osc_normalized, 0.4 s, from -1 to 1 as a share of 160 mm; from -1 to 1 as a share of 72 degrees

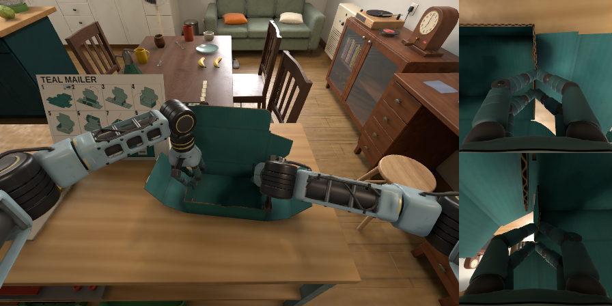R 523 -112 81, 65 -6 -76, 11 99 2, 0, tips 18 -5 128, 19 10 132, -19 5 129, -19 -8 129. L 510 121 75, -6 0 -100, 12 99 0, 0, tips 18 6 130, 19 -3 129, -19 -6 129, -19 4 130. Base. Head 0 47. Camera 127 -1 595, 68 0 -73, 0 -100 0

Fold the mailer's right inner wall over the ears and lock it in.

[0.000, 0.000, 0.000, 0.000, 0.000, 0.000, 0.13, 0.003, -0.172, 0.015, 0.000, 0.155, -0.007, 0.000, 0.167, 0.009, 0.000, -0.152, 0.009, 0.002, 0.000, 0.000, 0.000, 0.000, 0.000, 1.00, 0.000, 0.000, 0.000, 0.000, 0.007, -0.003, 0.000, 0.006, -0.004, 0.000, 0.000, 0.000, 0.000, 0.000, 0.000, 0.000, 0.000]
